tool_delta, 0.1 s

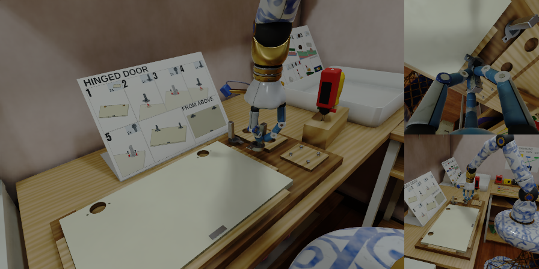R 121 304 530, -5 100 5, 70 -1 72, 6, tips 0 -6 145, 13 7 146, -12 6 146. Base. Camera 416, -4 48 88, 100 9 0

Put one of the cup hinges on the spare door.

R512480500501500481494t500506497i490495495m510495495 B500500500
